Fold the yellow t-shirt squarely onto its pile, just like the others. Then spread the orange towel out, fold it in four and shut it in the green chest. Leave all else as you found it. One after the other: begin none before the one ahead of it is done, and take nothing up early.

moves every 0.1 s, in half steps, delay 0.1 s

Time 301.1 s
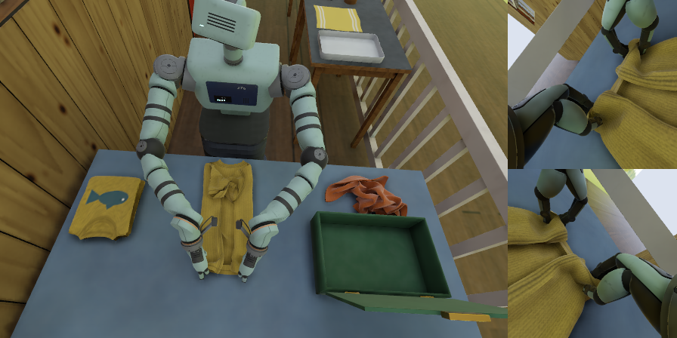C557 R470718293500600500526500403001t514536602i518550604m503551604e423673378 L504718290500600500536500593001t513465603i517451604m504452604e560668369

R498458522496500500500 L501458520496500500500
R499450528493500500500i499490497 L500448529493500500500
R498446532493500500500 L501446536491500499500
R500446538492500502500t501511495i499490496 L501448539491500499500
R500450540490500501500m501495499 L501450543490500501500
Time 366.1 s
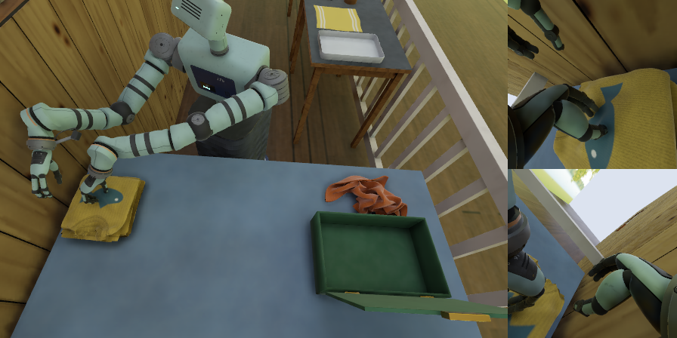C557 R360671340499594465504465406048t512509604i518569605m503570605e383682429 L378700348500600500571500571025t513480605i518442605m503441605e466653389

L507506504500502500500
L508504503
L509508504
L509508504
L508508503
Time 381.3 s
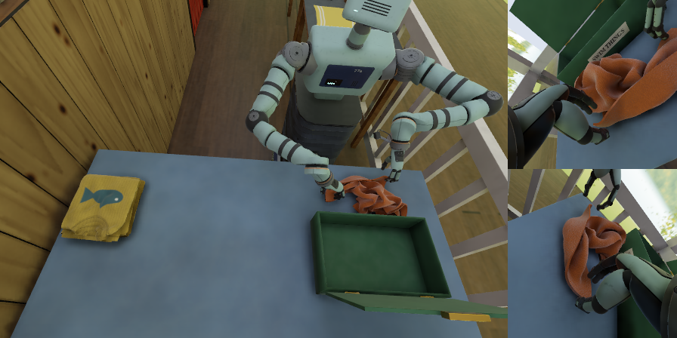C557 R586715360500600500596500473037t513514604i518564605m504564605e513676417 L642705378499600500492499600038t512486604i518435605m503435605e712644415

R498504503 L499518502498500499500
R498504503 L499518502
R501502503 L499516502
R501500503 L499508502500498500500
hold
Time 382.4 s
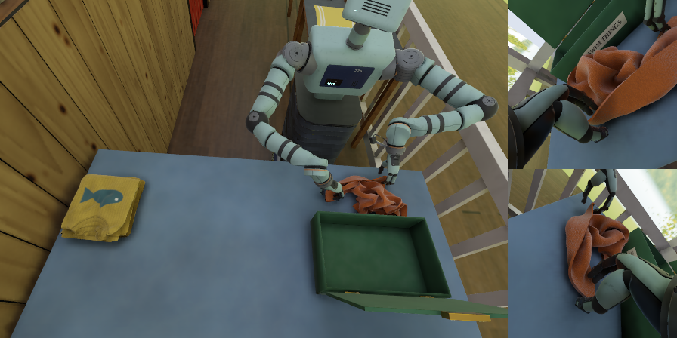C557 R586717360500600500597500474037t513514604i518564605m504564605e514677417 L642711378500600500490500600030t512482604i518439605m503439605e711648414

Lt500499500i500501500m500501500
Lt501492498i500506499m500503499
Lt500502501i500500501m500501501
Lt500497500i500503500m500501500
Lt500502501i500500501
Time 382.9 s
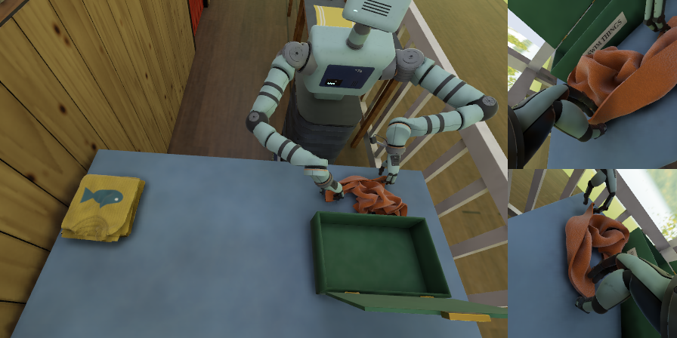C557 R586717360500600500597500474037t513514604i518564605m504564605e514677417 L642711378500600500490500600023t513478604i518443605m503441605e711648414

Lt500497501i500505500m500505500
hold
Lt500496500
Lt500496499i500503499m500501500
Lt501489497i499508498m500503499
Lt500496500i500505500m500505500
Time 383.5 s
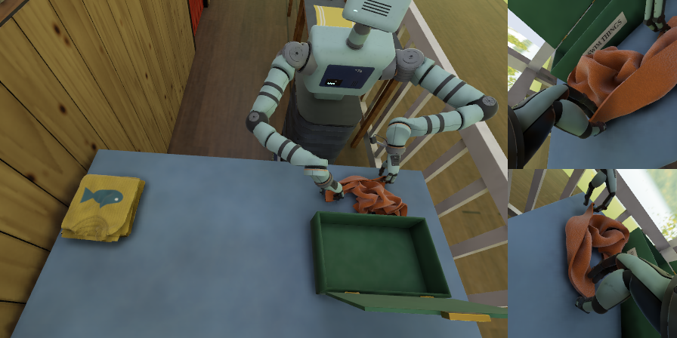C557 R586717360500600500597500474037t513514604i518564605m504564605e514677417 L642711378500600500490500600015t513475605i518447605m503446605e711648414

hold
Lt499500501i500502501m500504500
Lt499498500i500504500m500505500
Lt500496500i500505500m500505500
Lt500496500i500505500
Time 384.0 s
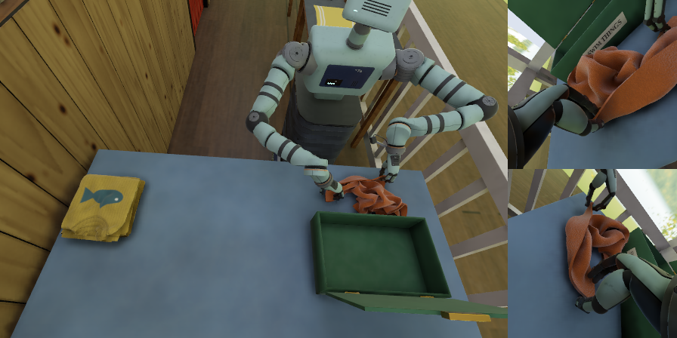C557 R586717360500600500597500474037t513514604i518564605m504564605e514677417 L642711378500600500490500600003t513469604i518454605m503452605e711648414

Lt500495500i500506499m500505500
Lt500494500i500507498m500505500
Lt500497499m500506500
Lt500494499i499504499m501504499
Lt501484495i498510496m501506497
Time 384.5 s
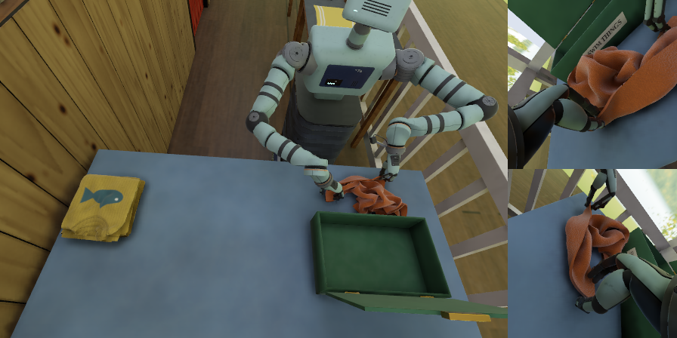C557 R586717360500600500597500474037t513514604i518564605m504564605e514677417 L642711378500600500490500600001t513470606i519457606m503456607e711648414

Lt502476491i497515493m501507495
Lt503472488i498518492m501509495
Lm501509495
hold
Lm499509495
Lt503473488
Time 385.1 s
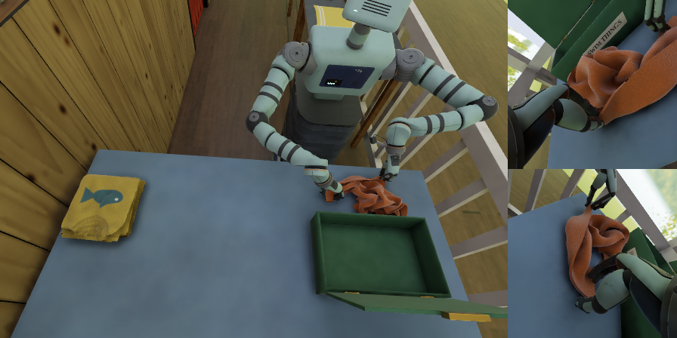C557 R586717360500600500597500474037t513514604i518564605m504564605e514677417 L642711378500600500490500600000t513469606i517459605m506457606e711648414

hold
hold
hold
R499500502
R499502502
R501504503
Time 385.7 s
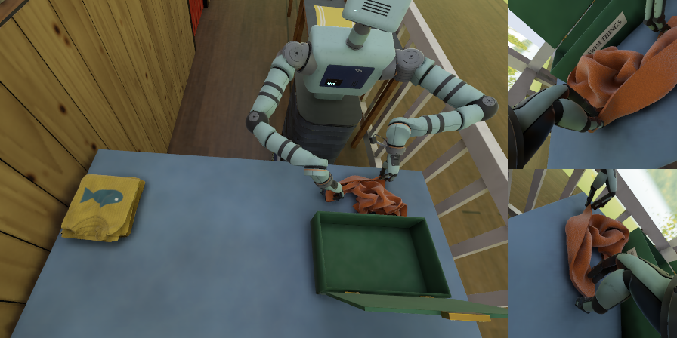C557 R586717360500600500597500474037t513514604i518564605m504564605e514677417 L642711378500600500490500600000t512469606i517458605m502458606e711648414

R501504503
hold
R499502502
hold
Rt500501500i500499500
R499502502499500502500t500507500i500496500m500498500
Rt500501500i500499500m500500501
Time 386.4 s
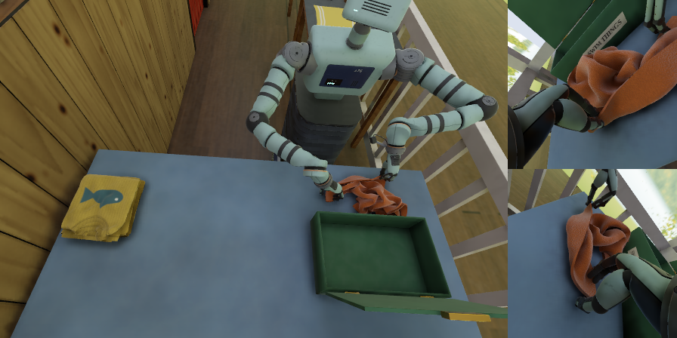C557 R586718360500600500597500474037t513514604i518564605m504564605e514678418 L642711378500600500490500600000t512469606i517458605m502458606e711648414

R498504503t501509499i500494499m500497500
Rt500500501i500498500
Rt500505500i500497500m500499500
Rt501511497i500492499m500496499
R497502501t502521494i499486497m500493499
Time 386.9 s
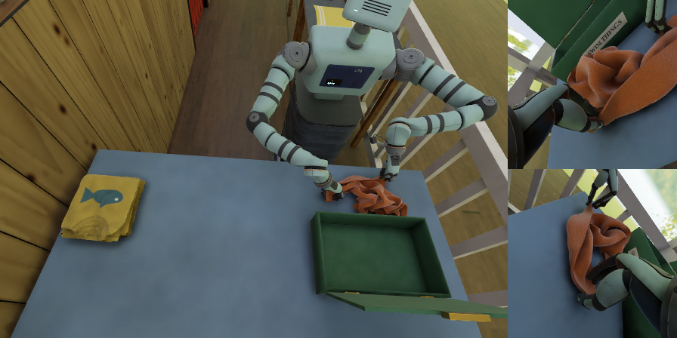C557 R586718360500600499597500474029t513520604i518561605m504561605e514678418 L642711378500600500490500600000t512469606i517458605m502458606e711648414

Rm500492499
Rt501513496i500490497m500494499
R498502503t500505499i500494499m500496500
R498502503500500500500t500499501i500497500m500499501
Rt499497502i500499501
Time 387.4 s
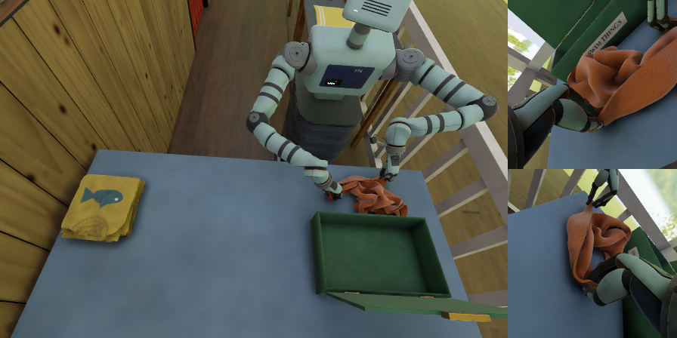C557 R586719360500600500597500474003t514536601i517551603m504552603e514678418 L642711378500600500490500600000t512469606i517458605m502458606e711648414

Rt499496502
hold
Rt500495502i500502501m500501501
Rt500492501i500504501m500503501
Rt500491501i500505501
Ri501506501m500504501
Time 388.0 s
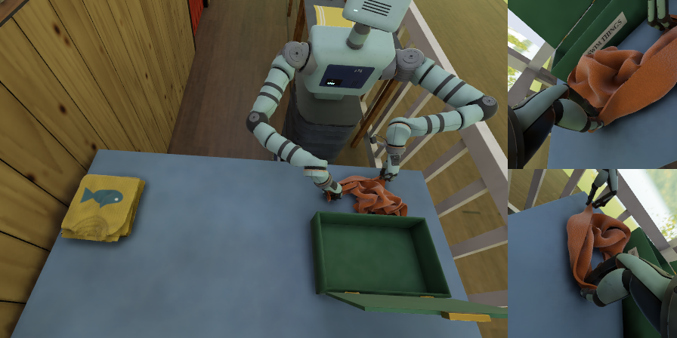C557 R586718360500600500597500474011t513528604i517551604m504553604e514678418 L642711378500600500490500600000t512469606i517458605m502458606e711648414

Ri501506502
Rt500501500i500503501m500502501
Rt500510498i500497500m500499500
Rt501517495i500492497m500496499
R499502502t502520493i500490496m500495498
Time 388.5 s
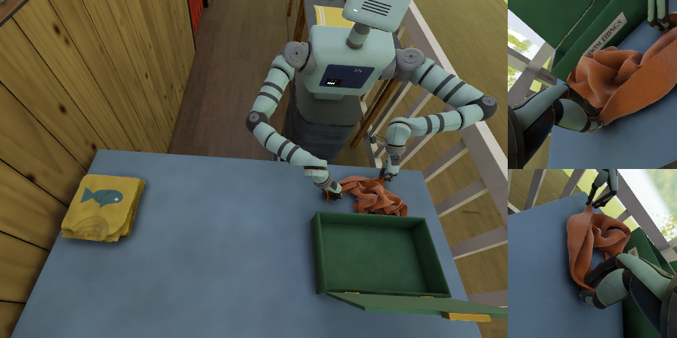C557 R586718360500600500597500474012t513528603i518551604m504553604e514678418 L642711378500600500490500600000t512469606i517458605m502458606e711648414

Ri499491497m500495499
hold
Ri499491497
R499502502t502513495i500490497m500496499
hold
Rm500496499
Rt502514494i499489496m500495499
hold
Rt502515494
Ri500489496
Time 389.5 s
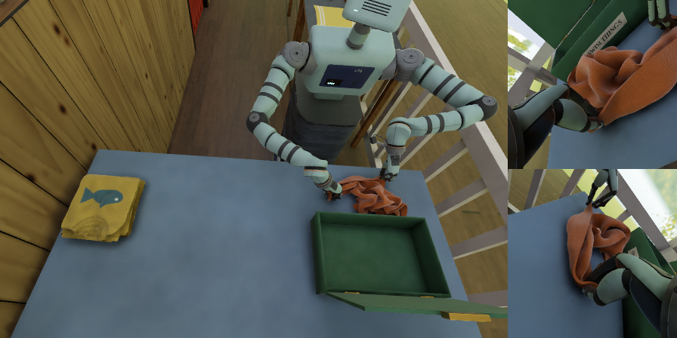C557 R586718360500600500597500474002t513534602i517548604m503549604e514678418 L642711378500600500490500600000t512469606i517458605m502458606e711648414

Rm501495498
hold
Rt502516493i499488495
R498502503
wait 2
R498494503500504500500 L499492502
R497484505500508500500 L500486500500502500500
R497472505500514500500 L500480500
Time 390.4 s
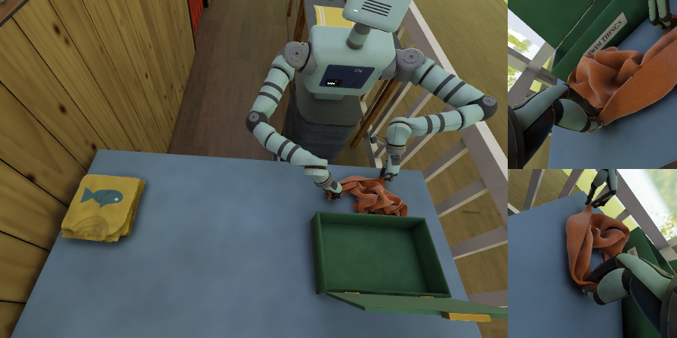C557 R586718360500600500596500472001t513535603i517548604m504548604e513678418 L642710378500600500491500600000t512469606i517458605m502458606e711648414

R497462508500520500500 L499474502500504500500
R496454509500524500500 L497468501500504500500
R495448511500526500500 L498464499500504500500
R494450510502528501500 L497462498500504500500
R491452511502528501500 L497464498500504500500
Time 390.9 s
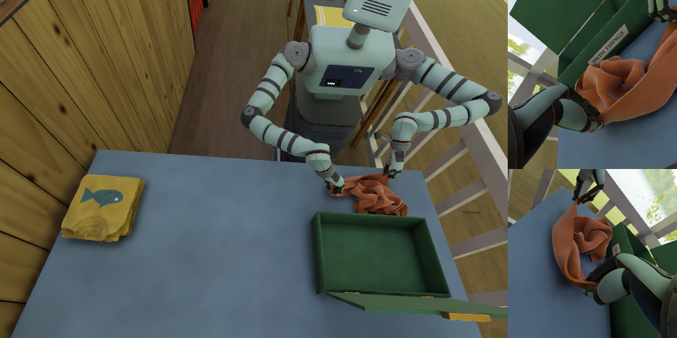C557 R584707362500600500588500453001t512535603i517548604m504548604e508672418 L642703377500600500494500600000t512469606i517458605m502458606e712643415

R491452511500528500500 L498462499498504499500
R491452513500528500500 L498462499500504500500
R490454515500528500500 L497462498500504500500
R489454514500528500500m500495498 L497462498500504500500
R489456514500528500500 L497462498500504500500
